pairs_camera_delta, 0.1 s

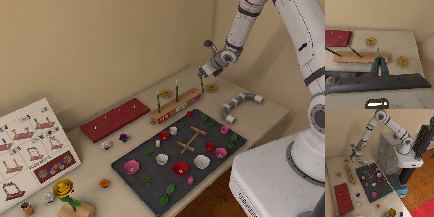R 180 -161 1203, -39 26 88, 68 -56 47, 6. Base. Camera 1553, -6 -77 -63

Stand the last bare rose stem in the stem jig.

position x=-11 y=-11 z=+34 rotation rx=+2.6 ry=-1.9 rz=+8.4 grip=-6 | base forward=+0 left=+0 turn_left=+0.0
